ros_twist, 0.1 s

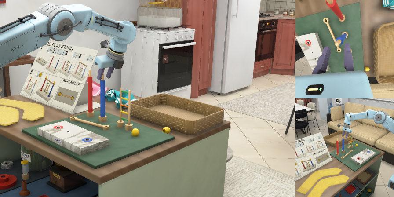R 759 90 964, 1 42 -91, 100 -2 0, 36. Camera -306 -1060 1311, 72 64 -27, 67 -74 3

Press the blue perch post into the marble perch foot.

twist: {linear: {x: 0.000, y: 0.046, z: -0.093}, angular: {x: 0.00, y: 0.00, z: 0.00}}
gripper: {position: 0.036}
